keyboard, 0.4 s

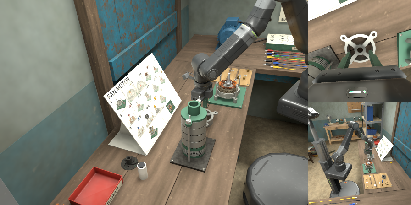R 160 654 894, 0 100 0, 61 0 79, 56. Base. Camera 726, -5 56 83, 100 9 0

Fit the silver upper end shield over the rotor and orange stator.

> d1 f30 w2 q1
